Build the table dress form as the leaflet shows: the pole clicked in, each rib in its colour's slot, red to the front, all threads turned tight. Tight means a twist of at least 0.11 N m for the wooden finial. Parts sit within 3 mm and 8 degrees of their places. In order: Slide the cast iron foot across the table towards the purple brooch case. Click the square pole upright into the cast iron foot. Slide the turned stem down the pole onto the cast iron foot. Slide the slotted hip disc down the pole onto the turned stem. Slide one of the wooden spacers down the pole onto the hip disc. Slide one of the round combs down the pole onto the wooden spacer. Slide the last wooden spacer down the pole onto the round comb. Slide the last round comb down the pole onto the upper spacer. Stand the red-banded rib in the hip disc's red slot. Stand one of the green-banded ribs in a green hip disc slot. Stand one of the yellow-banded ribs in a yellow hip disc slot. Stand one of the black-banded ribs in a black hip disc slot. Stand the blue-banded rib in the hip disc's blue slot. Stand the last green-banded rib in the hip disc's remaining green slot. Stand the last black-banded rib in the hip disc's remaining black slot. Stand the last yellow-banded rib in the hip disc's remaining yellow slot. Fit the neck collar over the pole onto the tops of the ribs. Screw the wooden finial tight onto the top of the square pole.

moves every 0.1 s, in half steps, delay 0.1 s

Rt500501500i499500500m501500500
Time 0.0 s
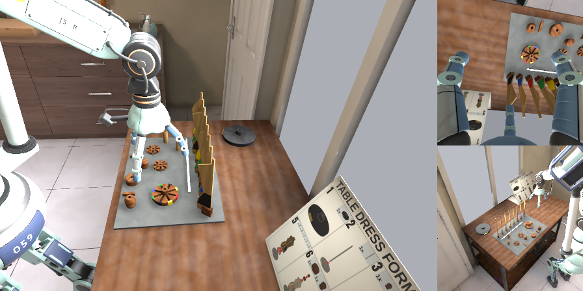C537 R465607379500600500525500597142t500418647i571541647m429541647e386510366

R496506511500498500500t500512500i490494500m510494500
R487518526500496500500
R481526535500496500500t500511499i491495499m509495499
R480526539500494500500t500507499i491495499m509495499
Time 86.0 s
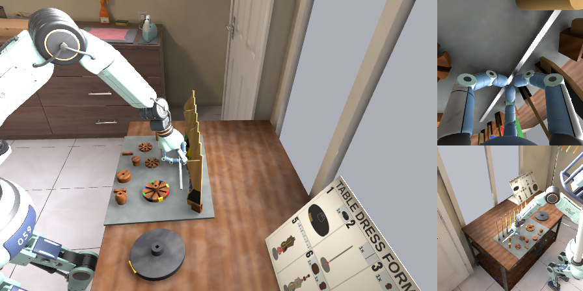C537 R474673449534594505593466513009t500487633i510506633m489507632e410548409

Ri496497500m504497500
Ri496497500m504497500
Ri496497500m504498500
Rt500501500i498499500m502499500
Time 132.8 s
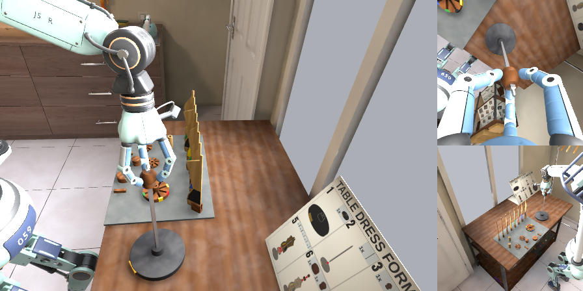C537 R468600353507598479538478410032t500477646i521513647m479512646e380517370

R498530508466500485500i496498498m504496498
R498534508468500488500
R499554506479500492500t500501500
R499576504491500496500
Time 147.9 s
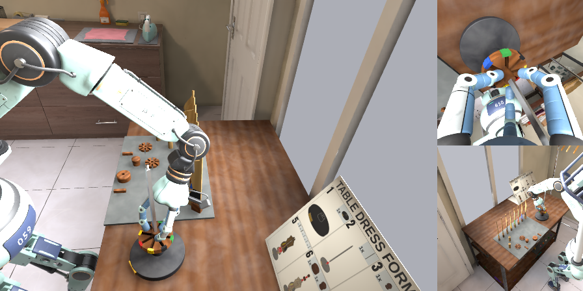C537 R469647353467586462447450432031t500479645i521512647m479512647e418544374

Rt500481505
Rt500480505
hold
R508496510
R522474525
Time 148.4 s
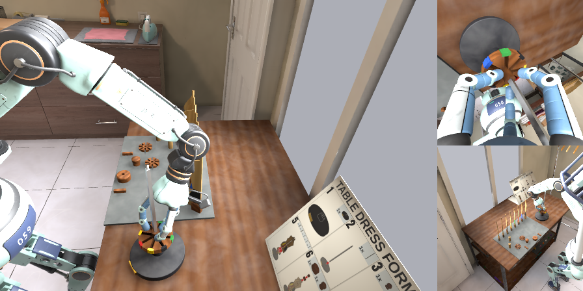C537 R469647353467586462447450432031t500477646i521512647m479512647e418544374

R522464541502496500500t500483503
R509466559506488501500t500495500
R479468565511480504500t500512497
R445470562515472505500t500516497
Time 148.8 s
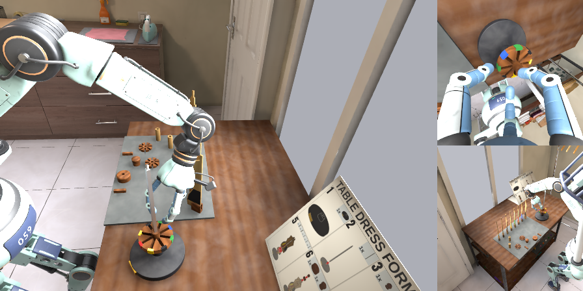C537 R470639365469588463454452425041t500462650i521512647m479512647e415541379

R423472558520466504500t500513497
R415472559521466506500
R420476562521464506500
R427480569521462506500t500501500
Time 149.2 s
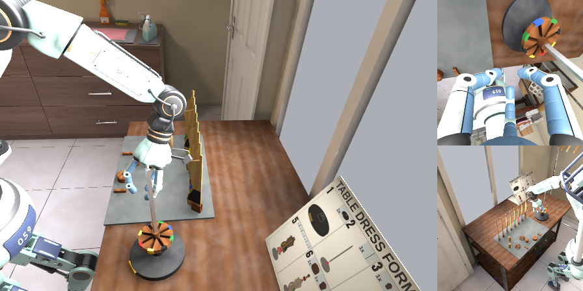C537 R453634379475592468478463410033t500475647i521512647m479512647e399528381

R445490581522460504500
R474502593522460504500
R499514600520460504500
R515522601518462502500
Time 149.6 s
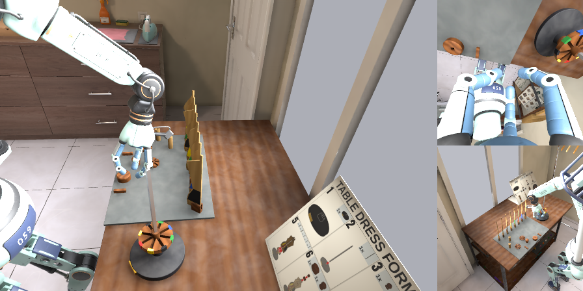C537 R446634398481595475508476403033t500476647i521512647m479512647e393524385

R519524602518464502500
R521524600516464501500
R521526600516462499500
R521526598516462499500
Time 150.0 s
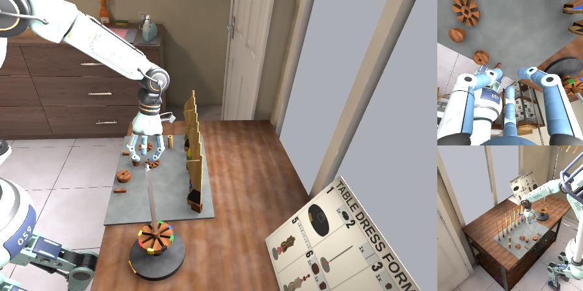C537 R450640420487597482535488407033t500476647i521512647m479512647e398530393

R521524598516462499500
R523524602515462497500
R521524602513462494500
R519526598513462494500
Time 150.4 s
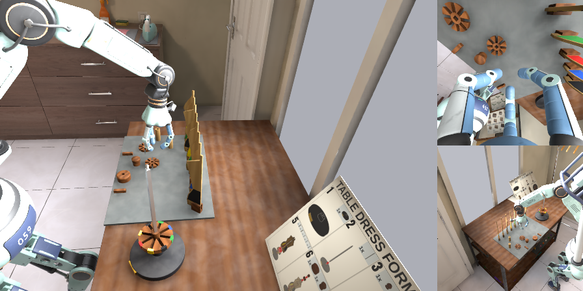C537 R454644440491599488558495418033t500476647i521512647m479512647e401535401

R521526598513462494500
R523526600513462494500
R521524598513462494500
R519522591511464494500
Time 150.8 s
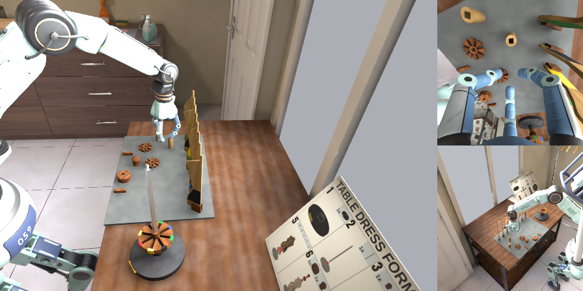C537 R459650464498600496581500441033t500476647i521512647m479512647e405546414

R513516566509474496500
R507508528
R503502505
hold
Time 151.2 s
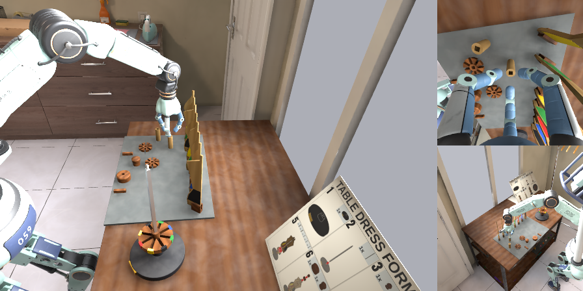C537 R461652472500600500587500451033t500476647i521512647m479512647e406550418

hold
R502518500
R504536501
R504540503
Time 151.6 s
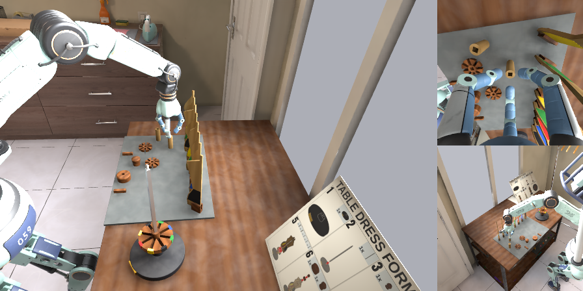C537 R461655472500600500587500450033t500476647i521512647m479512647e407551418

R502534500
R500520500
hold
hold
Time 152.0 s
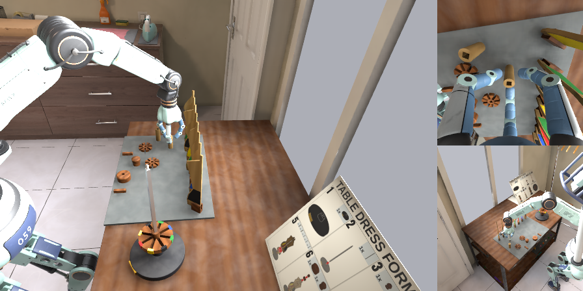C537 R461661473500600500587500450033t500476647i521512647m479512647e408554420

hold
Rt500506500i494497500m504498500
hold
Rt500506500m504498500
Rt500506500i494497499m505497500
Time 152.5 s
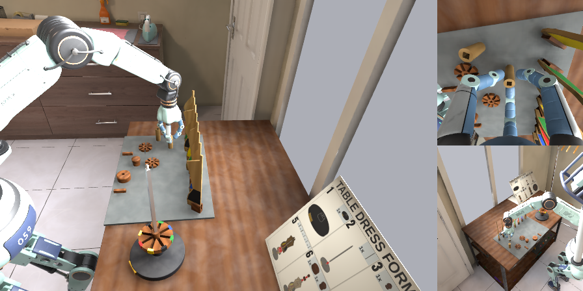C537 R461661473500600500587500450023t500481647i516509647m482510647e408554420

Rt500506500i494497499
Rt500506500m505497500
Rt500502499i498499499m502499499
Rt500505497i494496496m507496496
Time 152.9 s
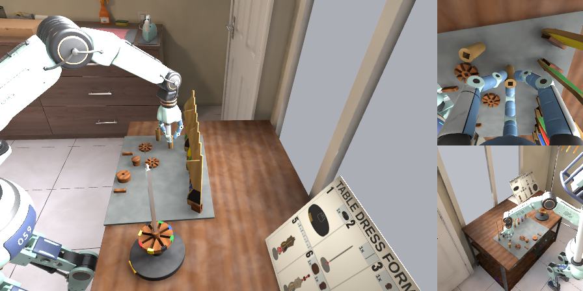C537 R461661473500600500587500450016t500485648i513508647m484509648e408554420

Rt500506496i493495495m508495495
hold
Ri493496497
Rm507496497
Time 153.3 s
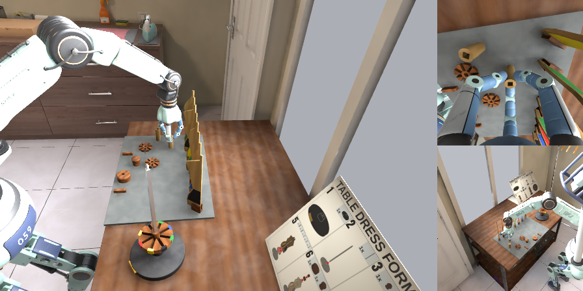C537 R461661473500600500587500450015t500486646i513507646m485509646e408554420

Rt500505498
hold
hold
R500464500
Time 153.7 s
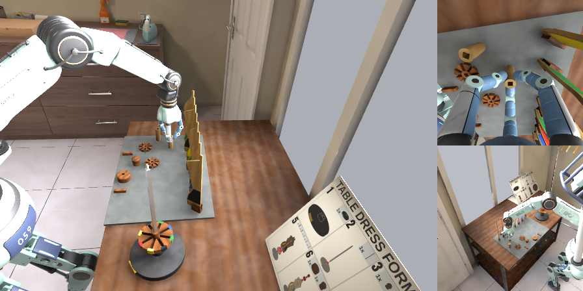C537 R461661473500600500587500450015t500485647i513507646m485509647e408554420

R499428496
R489418471500506500500
R480422445500512500500
R475426430500514500500
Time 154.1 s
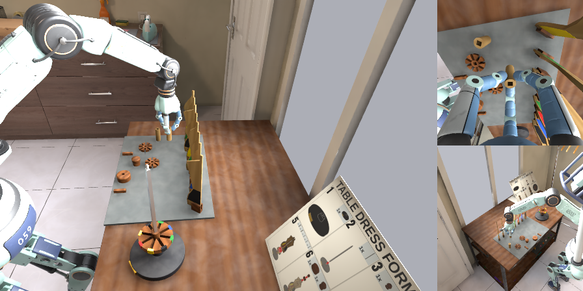C537 R459645467500600500584500446015t500485647i513507646m485509647e403543412

R474432426500514502500
R472434425500516502500
R472436425498516502500
R472434425498516502500
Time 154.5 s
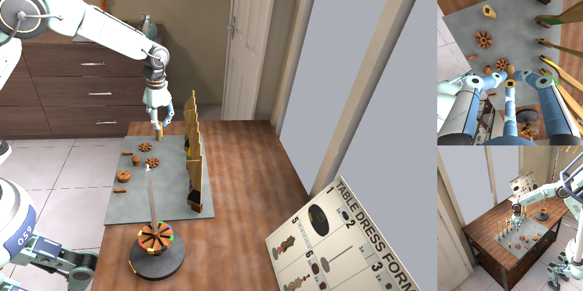C537 R453630450500600501578500437015t500485647i513507646m485509647e394529399

R472434423498516502500
R472434423500516500500
R472434423500516500500
R472434425498516502500
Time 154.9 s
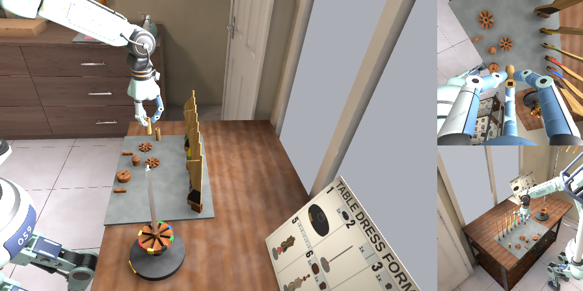C537 R447615433501600501570500428015t500485647i513507646m485509647e382519385

R474434426498516502500
R474434426498516502500
R474434424498516502500
R477434422498516502500
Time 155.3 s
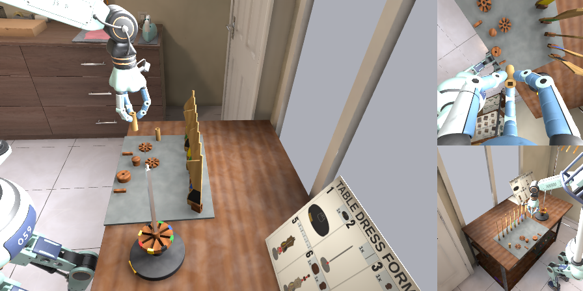C537 R441600417501600501560500420015t500485647i513507646m485509647e369513375

R481438421500516502500
R496442416500518502500
R513448413498518502500
R532458412498518502500
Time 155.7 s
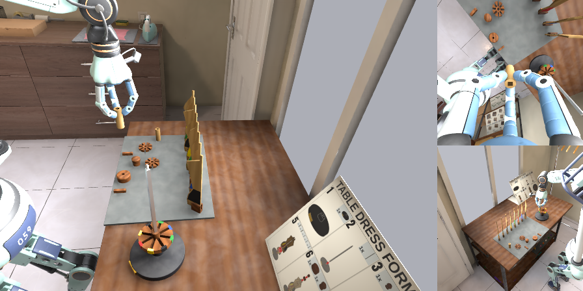C537 R439589401500600501551501414015t500485647i513507646m485509647e360512370

R546466411498516502500
R554472411498516500500
R556474413498516500500
R556474413498516500500
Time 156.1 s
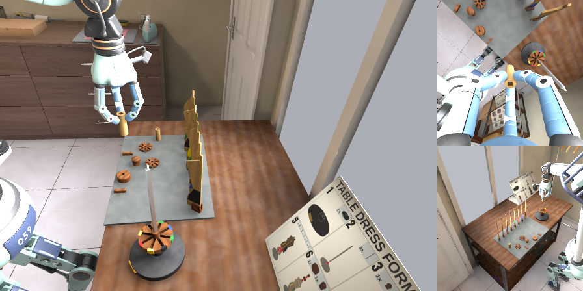C537 R450581380500600501539501408015t500485647i513507646m485509647e364512371

R556474413498516500500
R556474413498516500500
R556476415498516500500
R550490422498514500500
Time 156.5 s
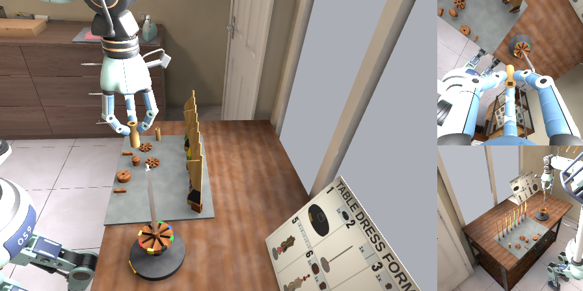C537 R463575361500600501527501404015t500485647i513507646m485509647e376515369

R539504438498512500500
R521504465
R507502487
hold
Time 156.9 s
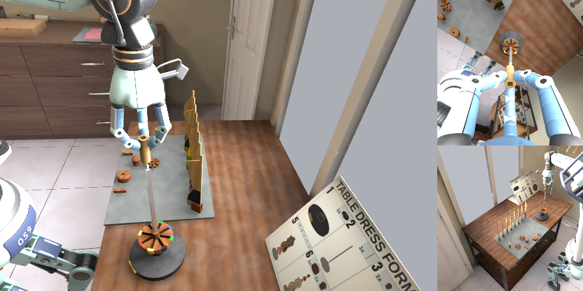C537 R468575353500600501522501402015t500485647i513507646m485509647e383518367

R500500500498500500500i493497497m507495497
hold
R500502502500502500500
R502506502498508500500
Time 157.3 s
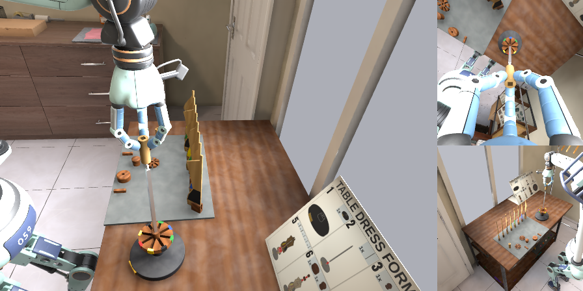C537 R468575353500600500521500402015t500485647i513508646m485508647e383518367

R502512502496512497500
R501518504498510498500
R502518502
R500518500498502500500
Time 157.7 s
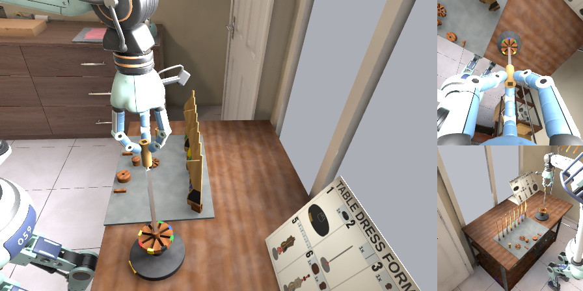C537 R468579353501600499515498401015t500485647i513508646m485508647e382518368

R500518500
R500518500500500500500
R500518500
R500512500
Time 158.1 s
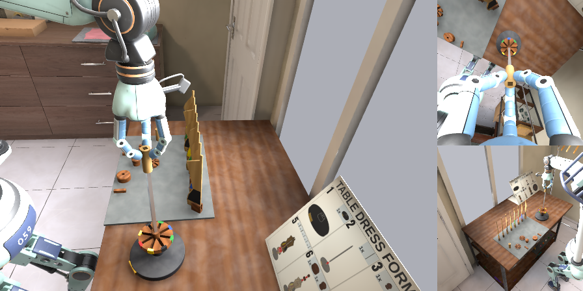C537 R468583353501600498514498401015t500485647i513508646m485508647e382518368

hold
hold
R500530500
R500560500496500499500t500505498i495497498m507497497
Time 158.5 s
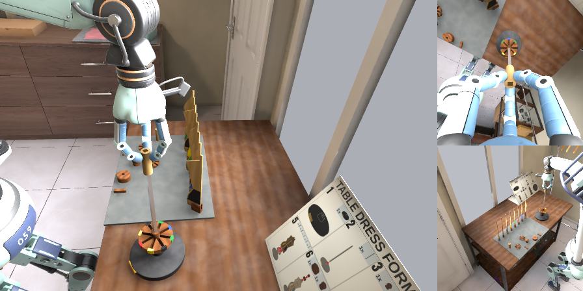C537 R468586353501600498514498401015t500485647i513508646m485508647e382518368

R500560502486500497500t500504498i495498498m506497497
R499542504474500497500i496498498
R499536506466500495500
R499534506464500495500t500503499m505497497
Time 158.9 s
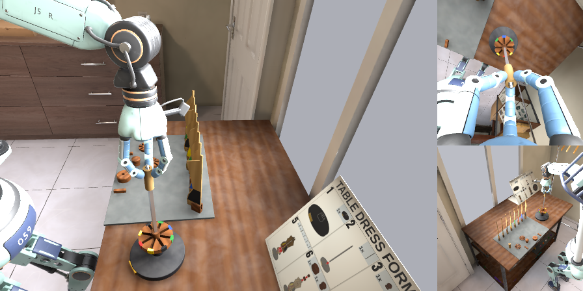C537 R468597353503598481514481403016t500486646i513508647m485509647e382517370

R499530506464500495500
R499528506466500495500
R501530506466500495500
R499536504471498494500
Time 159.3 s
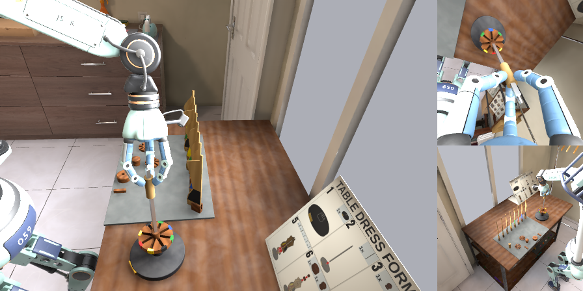C537 R468603354506590456512456411017t500485646i513508647m484509647e383518373

R499556504480498496500
R500578502t500502499
R500592498
R500596498
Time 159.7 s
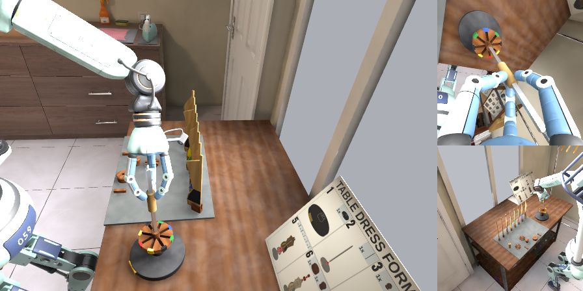C537 R468616354508586449512448415017t500486646i514509647m484510647e387520375

R498588500
R498572500
R500548498
R500526498
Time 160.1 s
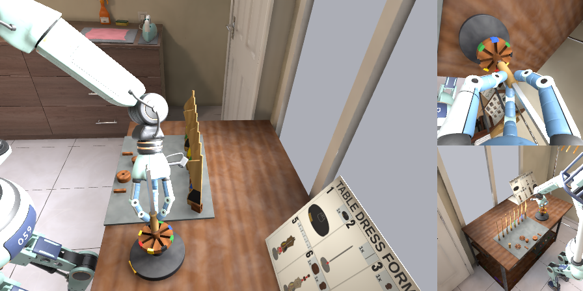C537 R468633354508586449512448415017t500485646i514508647m484509647e396525376

hold
R500504500
R500502500
hold
Rt500501500i496498498m505497498
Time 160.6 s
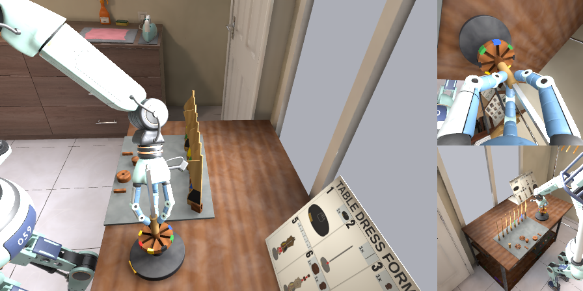C537 R468636354508586449512448415017t500486646i514509647m484510647e397526376

Ri499499499m502499499
Rt500499500i501501500m499501500
Rt500497500i503502500m497502500
Rt500494500i504502500m496502500
Rt500492500i506503500m495502500
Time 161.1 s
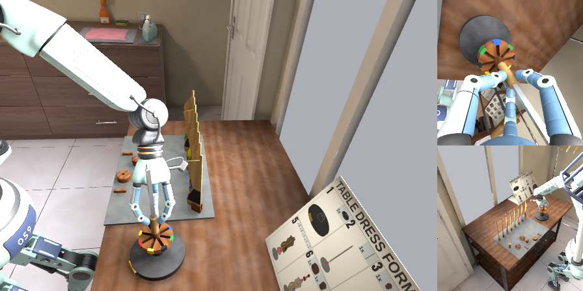C537 R468636354508586449512448415022t500484646i516510647m482511647e397526376

Ri504502500m498500500
hold
Rm501499500
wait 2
R497474514i500499500
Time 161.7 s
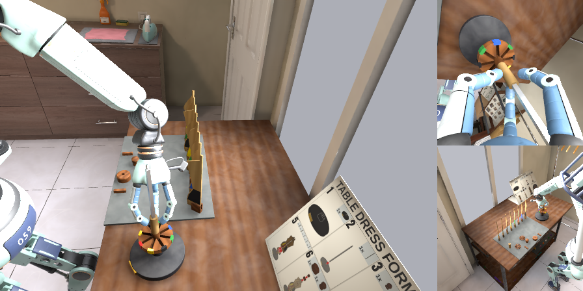C537 R468636354508586449512448415031t500477646i520512647m480512647e397526376

R495454534t500494501i505503500m495503500
R490464561502498502500t500482501i516509500m484509500
R484486582505496503500
R482512590509492506500t500488500
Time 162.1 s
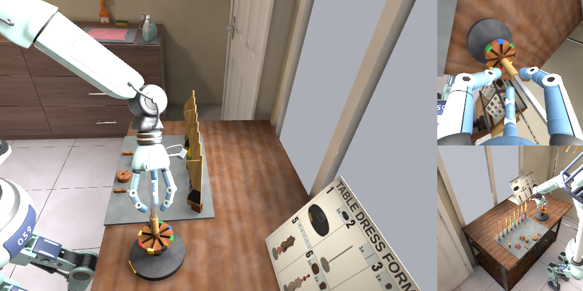C537 R466629364508586450514449415050t500466647i528516647m472516647e393523379

R481530588515490509500
R479538588516488509500
R478540589519486508500
R478540589519486508500
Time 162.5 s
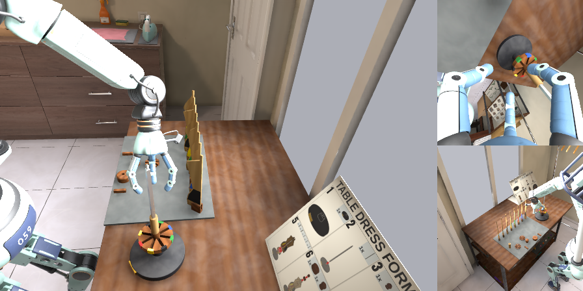C537 R463634381507590458522457412067t500458647i536521647m464520647e394524383

R478540589518486510500
R479538588516486509500
R479538588519486508500
R479540586519486506500
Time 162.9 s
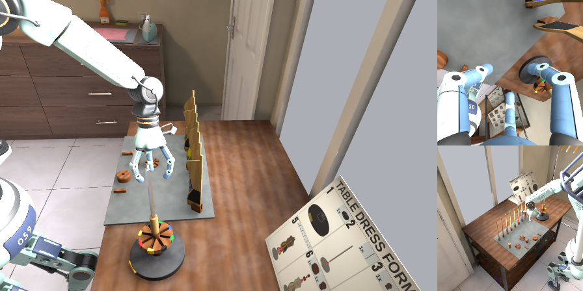C537 R457644404505596471535471411067t500458647i536521647m464521647e397528390

R479540588519486506500
R479540588519486506500
R479538588519486506500
R478540589519486506500
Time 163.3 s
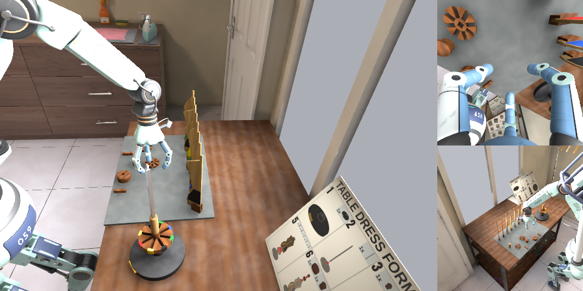C537 R452652423503599485546485412067t500458647i536521647m464521647e399532397

R481538588518486503500
R482536582518486503500
R484532570516488503500
R490520541510492502500
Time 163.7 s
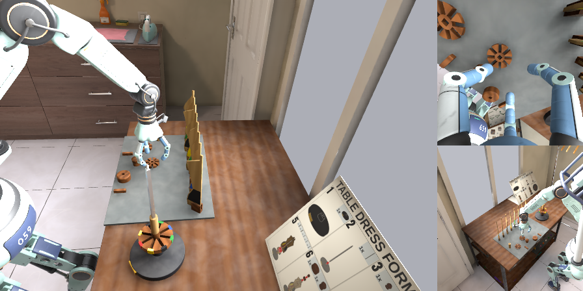C537 R447660442501600497555497417067t500458647i536521647m464521647e402537404

R497506514
hold
hold
R502520500
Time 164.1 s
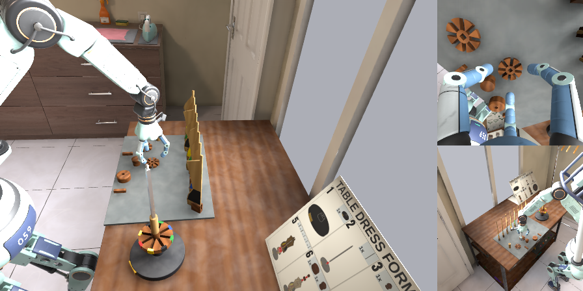C537 R447662445500600500557500418067t500458647i536521647m464521647e402537405

R502540500500502500500
R502544498
R502538498
R500522500
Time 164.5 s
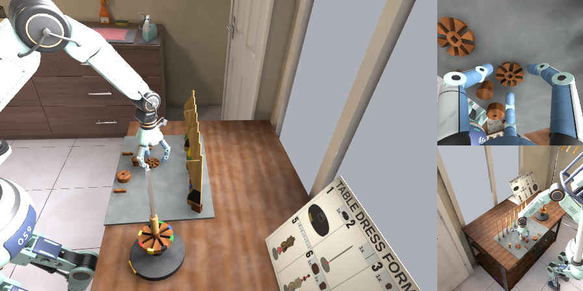C537 R447669446500600499557500417067t500458647i536521647m464521647e405541407

hold
hold
Rt500507500i495497500m505497500
R500502500t500502500i498499500m502499500
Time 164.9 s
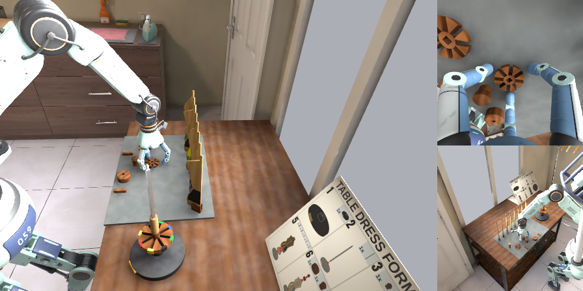C537 R447671445500600499557499418068t500458647i536521647m464521647e406542408

Rt500506499i493496499m507496499
Rt500506498i491494498m510495498
hold
Rt500505499i493496499m507496499
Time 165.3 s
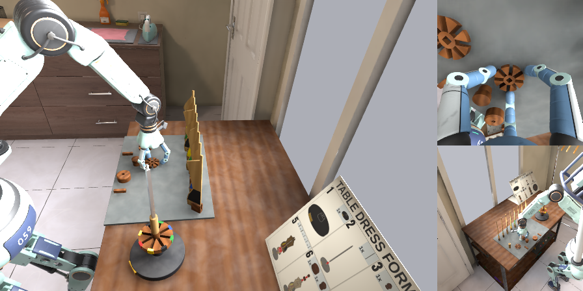C537 R447671446500600499557499418052t500466646i529517646m471517646e406542408

Rt500505499i495497499m505497499
Rm505497499
R500498500
R500488500i495497499
R500476500
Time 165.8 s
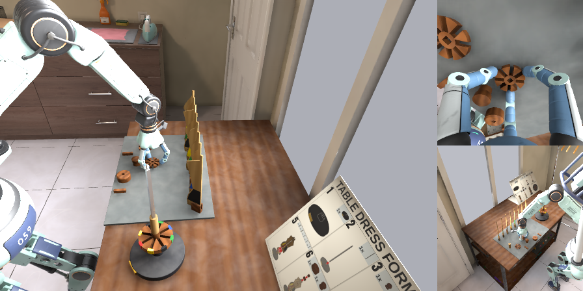C537 R447671445500600500557500418051t500467646i529516646m471517646e406542408

R500472500
R500474500
R500484500
hold
